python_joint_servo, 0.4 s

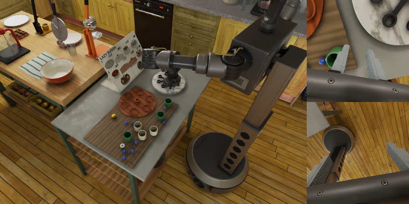R joints 3 136 19 129 -69 47 145, 324 -417 500, 0 0 -100, 0 -100 0, 110. L joints 87 32 -120 117 -61 -21 -25, 431 222 90, 9 -2 -100, -29 -96 -1, 34. Torso joints 870. Base. Camera -201 1068 1138, 46 -49 -75, -73 -68 0
right.servo_j([0.049, 2.375, 0.326, 2.250, -1.206, 0.817, 2.529])
right.gripper.move(0.110)
left.servo_j([1.524, 0.550, -2.094, 2.044, -1.059, -0.359, -0.439])
left.gripper.move(0.034)
torso.move(0.870)
base.move(0.000, 0.000, 0.000)

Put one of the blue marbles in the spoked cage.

right.servo_j([0.049, 2.375, 0.325, 2.250, -1.207, 0.816, 2.527])
left.servo_j([1.552, 0.773, -2.167, 2.140, -1.037, -0.339, -0.873])
